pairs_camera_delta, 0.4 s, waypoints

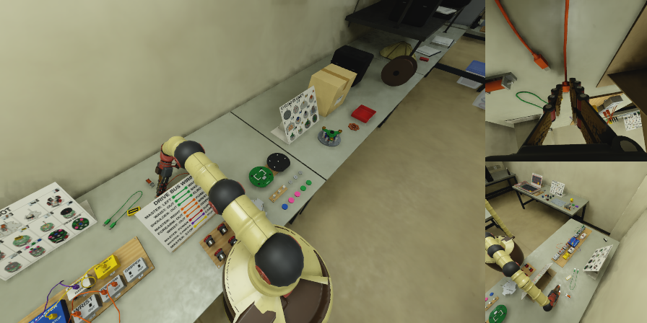R -498 180 1128, -31 91 29, 73 42 -53, 15. Base. Camera 1077, 1 -60 -80

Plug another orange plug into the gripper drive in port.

position x=+0 y=-5 z=-7 rotation rx=+0.2 ry=+0.0 rz=+0.0 grip=-15 | base forward=+0 left=+0 turn_left=+0.0
